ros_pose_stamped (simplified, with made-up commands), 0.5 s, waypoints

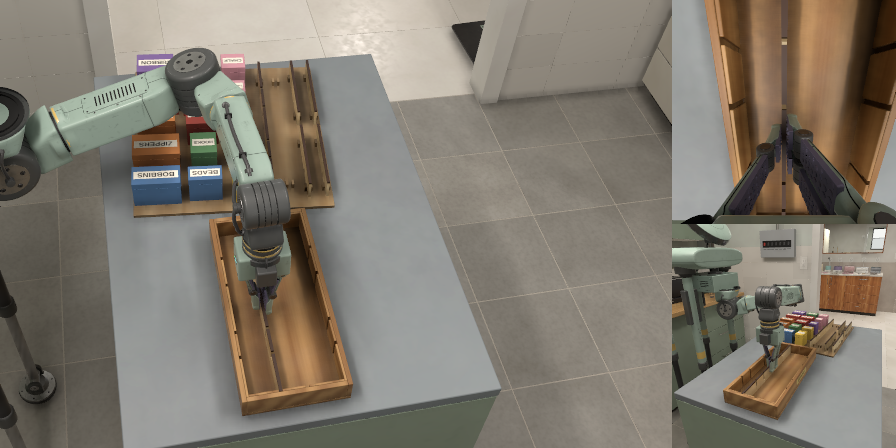R 628 -298 922, 0 0 -100, 100 0 0, 4. Base. Camera 462 -1129 2136, 21 61 -76, 97 -23 8
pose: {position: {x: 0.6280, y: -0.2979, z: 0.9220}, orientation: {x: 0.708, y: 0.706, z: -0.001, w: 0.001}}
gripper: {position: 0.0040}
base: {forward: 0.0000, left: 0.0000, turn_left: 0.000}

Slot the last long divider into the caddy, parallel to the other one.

pose: {position: {x: 0.6280, y: -0.2979, z: 0.9230}, orientation: {x: 0.708, y: 0.706, z: -0.001, w: 0.001}}
gripper: {position: 0.0190}
base: {forward: 0.0000, left: 0.0001, turn_left: 0.000}
